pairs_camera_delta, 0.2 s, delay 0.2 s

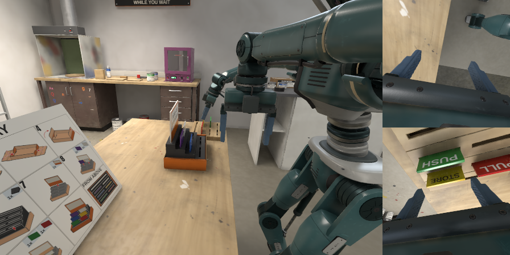R 73 -72 1082, -36 86 37, -13 34 -93, 93. L 133 26 482, -1 94 35, 99 7 -14, 94. Base. Camera 399, 2 -93 -36

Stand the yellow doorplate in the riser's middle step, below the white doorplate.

R: position x=-1 y=+27 z=+11 grip=-21 | L: position x=+0 y=+0 z=+0 | base forward=+0 left=+0 turn_left=+0.0
